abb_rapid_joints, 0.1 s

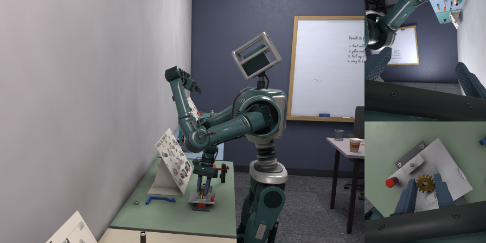R joints 63 -5 -101 95 -129 72 41, 294 163 72, 13 26 -96, 90 -43 1, 30. L joints 70 31 -22 102 -56 88 -42, 377 74 559, -22 -92 -33, 90 -32 30, 110. Torso joints 496. Base. Camera 220 1674 703, 11 -98 -19, -99 -12 1
T_ROB_R: MoveAbsJ [62.8,-4.6,-100.9,95.3,-129.2,72.2,41.4], vmax, fine, tool0;
T_ROB_R: g_MoveTo 30.2;
T_ROB_L: MoveAbsJ [69.6,31.0,-21.7,102.3,-56.2,87.8,-42.2], vmax, fine, tool0;
T_ROB_L: g_MoveTo 110.0;
Set_torso [495.7];
Set_base [0.0,0.0,0.0];

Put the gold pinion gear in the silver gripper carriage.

T_ROB_R: MoveAbsJ [62.2,-4.8,-101.1,94.8,-130.3,71.7,42.4], vmax, fine, tool0;
T_ROB_R: g_MoveTo 0.0;
Set_base [-0.2,0.1,0.0];
